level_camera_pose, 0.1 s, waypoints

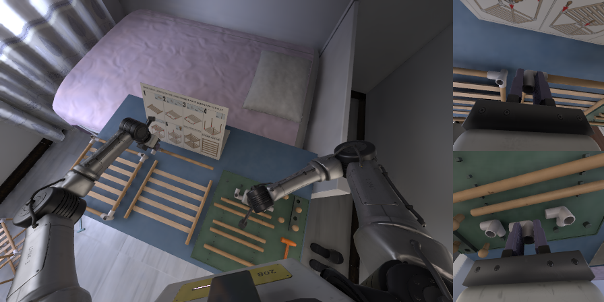R 113 712 35, -1 100 0, -93 -1 37, 20. L -362 696 297, 1 100 0, 94 -1 -34, 20. Base. Camera 784, 0 93 36, 100 0 0
R528678259499600500407499537020 L410674324501600500594499466020 B500500500

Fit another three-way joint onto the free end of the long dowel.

R524673256497600500412497548001 L410674324501600500594499466001
